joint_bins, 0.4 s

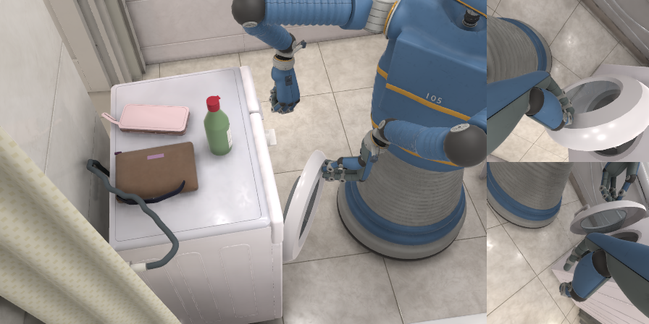R joints 113 39 -48 135 -64 58 -64, 153 -614 585, 5 -46 -88, 49 78 -38, 20, tips 26 43 198, 37 107 200, 3 70 119, -19 64 107. L joints 100 -13 48 119 36 45 95, 377 -238 639, 37 -82 -43, 13 -41 90, 0, tips 26 -65 197, 38 -85 200, 8 -83 199, -22 -85 194. Torso joints 128. Camera 1341 168 2214, -43 -37 -82, -57 82 -7

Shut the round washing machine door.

128 128 128 128 128 128 128 33 128 128 128 128 128 128 128 128 128 128 128 128 89 124 152 93 125 146 135 0 128 128 128 128 128 128 128 128 128 128 128 128 128
